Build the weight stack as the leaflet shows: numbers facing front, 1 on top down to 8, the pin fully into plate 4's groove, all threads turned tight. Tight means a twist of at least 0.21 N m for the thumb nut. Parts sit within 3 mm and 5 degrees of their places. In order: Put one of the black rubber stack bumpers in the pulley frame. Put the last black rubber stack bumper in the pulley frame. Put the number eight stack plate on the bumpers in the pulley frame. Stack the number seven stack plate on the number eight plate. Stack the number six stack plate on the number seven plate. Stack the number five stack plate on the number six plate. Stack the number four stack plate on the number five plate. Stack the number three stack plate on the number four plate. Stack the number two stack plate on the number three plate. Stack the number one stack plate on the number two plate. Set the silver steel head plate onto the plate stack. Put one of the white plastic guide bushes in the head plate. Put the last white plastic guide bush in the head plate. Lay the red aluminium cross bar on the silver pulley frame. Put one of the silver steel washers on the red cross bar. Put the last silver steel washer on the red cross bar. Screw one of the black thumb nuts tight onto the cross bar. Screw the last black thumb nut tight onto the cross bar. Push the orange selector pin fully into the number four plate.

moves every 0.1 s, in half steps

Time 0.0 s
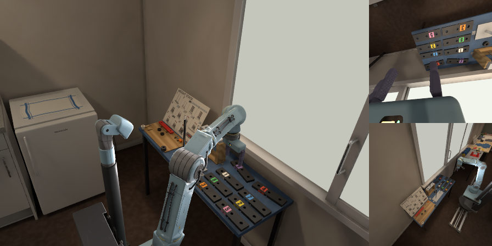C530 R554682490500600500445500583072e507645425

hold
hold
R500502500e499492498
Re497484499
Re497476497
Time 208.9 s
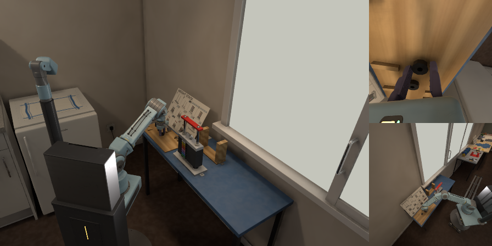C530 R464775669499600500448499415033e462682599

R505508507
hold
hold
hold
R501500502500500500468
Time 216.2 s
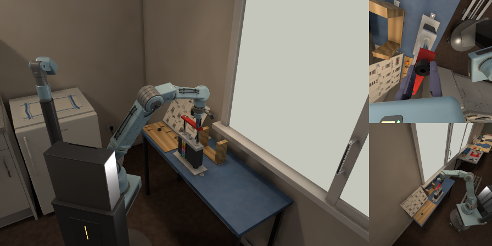C530 R525698577500600500454500411028e465631525

R492500508499590498500
R496500506499564498500
R500500504499542498500
R500500504499536498500
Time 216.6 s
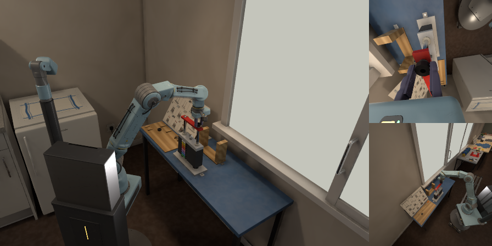C530 R524698579500600500418500443028e462630528

R500500504499534498500
R500500504499534498500
R502500504499534498500
R500500506499550498500e500500506
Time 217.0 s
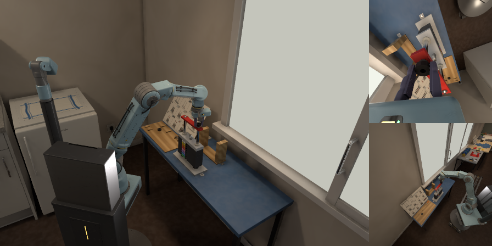C530 R523698579500600501406500466028e461630530

R502500510499576498500
R504500514499596498500
R505500513499604498500
R510500513500604500500
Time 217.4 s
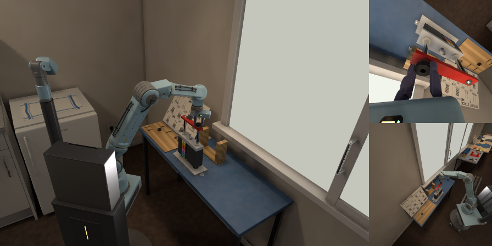C530 R523698581500600501403500524028e460629533

R511500511498604501500
R515500509498608501500
R516500508498608501500
R518500506498608501500e508508518
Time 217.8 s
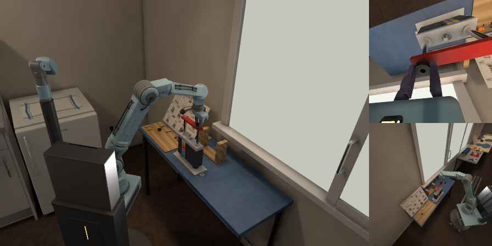C530 R525698584500600501458499591028e459630538

R518500501498608501500e507508517
R519500499500608500500e505508517
R518500497500608500500
R518500492500608500500
